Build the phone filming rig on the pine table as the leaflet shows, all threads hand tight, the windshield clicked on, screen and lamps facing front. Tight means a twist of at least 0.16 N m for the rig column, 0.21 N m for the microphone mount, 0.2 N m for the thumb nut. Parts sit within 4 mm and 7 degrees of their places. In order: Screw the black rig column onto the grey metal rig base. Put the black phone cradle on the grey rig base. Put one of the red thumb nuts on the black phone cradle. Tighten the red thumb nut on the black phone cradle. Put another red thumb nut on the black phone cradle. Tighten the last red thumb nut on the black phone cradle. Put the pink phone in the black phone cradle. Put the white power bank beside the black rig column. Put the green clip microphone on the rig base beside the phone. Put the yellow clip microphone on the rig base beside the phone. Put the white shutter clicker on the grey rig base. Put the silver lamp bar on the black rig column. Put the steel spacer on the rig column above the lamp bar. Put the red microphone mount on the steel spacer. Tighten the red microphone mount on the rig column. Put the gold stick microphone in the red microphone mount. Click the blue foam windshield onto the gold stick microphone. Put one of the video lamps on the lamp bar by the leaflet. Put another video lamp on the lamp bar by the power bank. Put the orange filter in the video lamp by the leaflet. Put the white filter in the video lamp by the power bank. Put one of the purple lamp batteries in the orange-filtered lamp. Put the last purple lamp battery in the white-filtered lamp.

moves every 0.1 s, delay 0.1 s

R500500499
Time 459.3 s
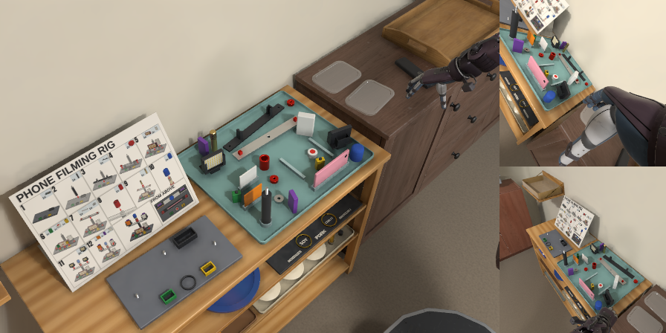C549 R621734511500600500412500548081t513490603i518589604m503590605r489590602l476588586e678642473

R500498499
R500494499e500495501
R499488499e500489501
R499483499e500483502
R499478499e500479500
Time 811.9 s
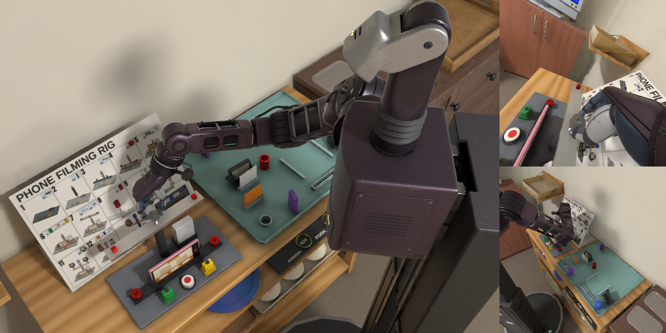C549 R439746424508598481409499459011t515523604i514556606m505538552r491536547l482535543e521709458

R501499499500500501500
R501500498501500502500
R502502498
R501503498
R501505499
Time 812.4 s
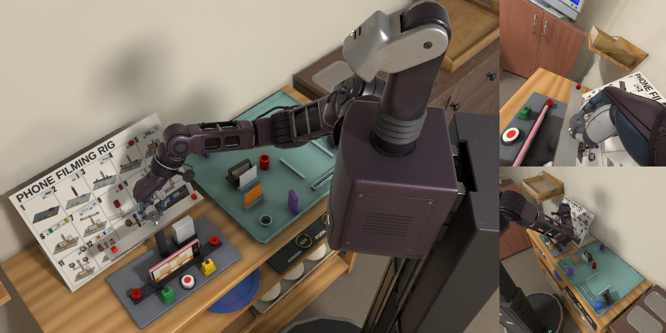C549 R439747424507598481409498459011t515523604i514556606m505538552r491536547l482535543e522709458

R501505499
R501505499
R500505499
R500505499t500517495
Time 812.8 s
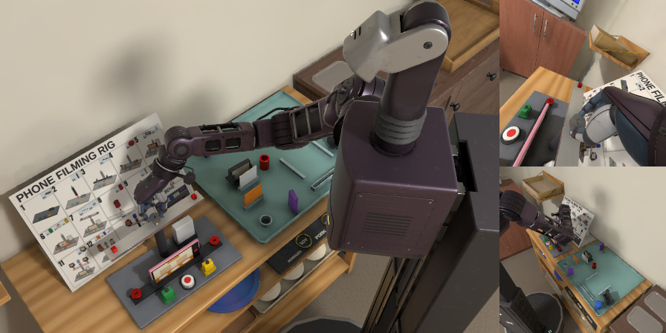C549 R440749424506598481409498459011t515523604i514556606m505538552r491536547l482535543e522710457

R501505499
R501505499
R501505499
R500505499
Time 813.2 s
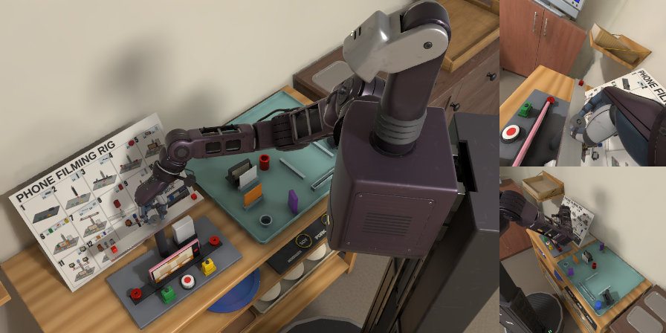C549 R440751424506598481409498459011t514523604i514556606m505538552r491536547l482535543e522710457

R500505499
R500504499
hold
R500499499
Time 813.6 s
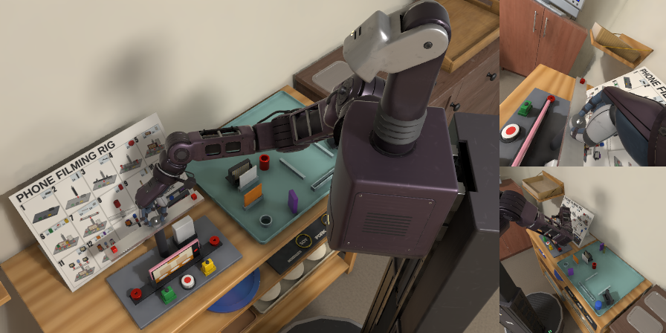C549 R440753424506598481409498459011t513523604i514556605m505538552r491536547l482535543e522710456

hold
hold
R501500499
hold
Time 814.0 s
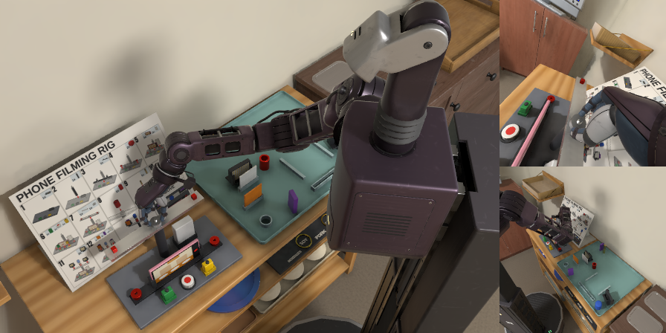C549 R440753424506598481409498459011t513523604i514556605m505538552r491536547l482535543e522710456

hold
Rt502514496i501486495
Rt500505499i500494499
Rt500499500i500501500
Rt500497500i501503500
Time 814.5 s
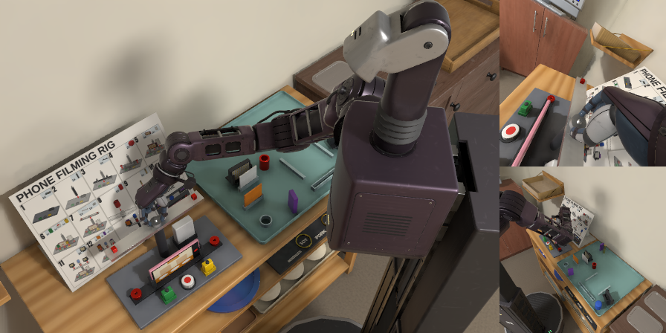C549 R440753424506598481409498459012t514522604i513556605m505538552r491536547l482535543e522710456

Rt500495500i501505500
Rt499492500i500508500m500499504r500498502l500498502
Rt499491500i499506500m500499505r500498505l500498505
Rt499492500i499503500m500500505r500499504
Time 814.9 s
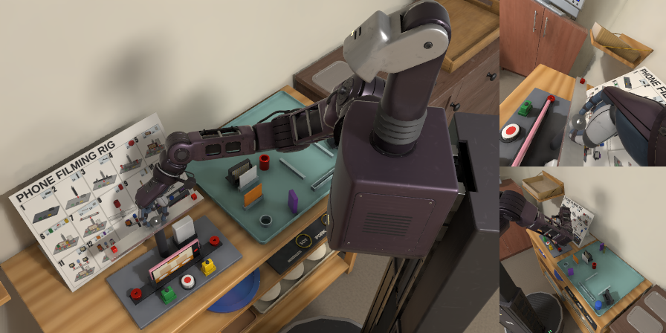C549 R440753424506598482409498459019t513518604i514562606m505538553r491535547l482534543e522710456

Rt499494500m500500505r500500503l501500502
Rm500500505l501500501
Rr500500502l501500501
R501496499t500499501l500500502
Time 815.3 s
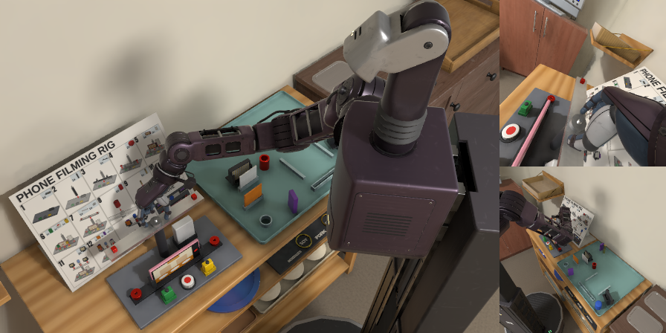C549 R440753424507598482409498459027t512511604i513565606m505537560r491534552l482533547e522710456

R501492499t500500501m500500501r500500502
R500486499t500503500r500500502
R500483499l500500501
R500486499t500503500
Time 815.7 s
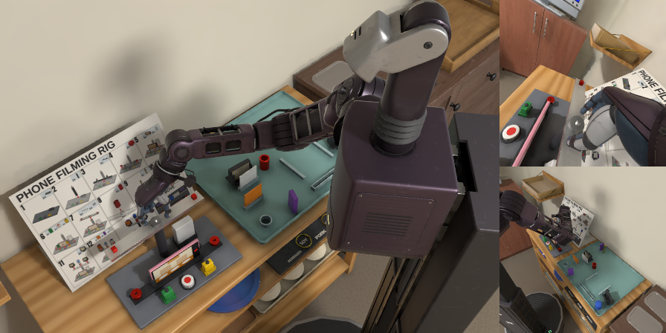C549 R440750424506598482409498459027t512511605i513565606m505537562r491534554l482533549e522710457

Rr500500501
Rt500501500
Rl501500500
hold
hold
